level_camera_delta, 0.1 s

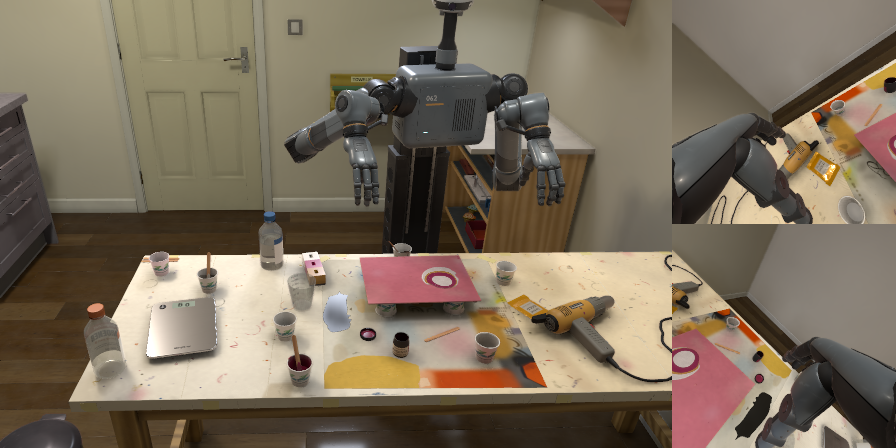R 85 589 1266, 0 100 0, 20 0 -98, 96, tips 17 -13 122, 29 106 123, 6 107 125, -18 107 121. L 536 600 1298, 0 100 0, -20 0 98, 96, tips 17 13 122, 29 -106 123, 6 -107 125, -18 -107 121. Base. Camera 1683, 1 48 88, 100 -1 0

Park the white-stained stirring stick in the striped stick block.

R500499501500500500500 L500499501500500500500 B530499456
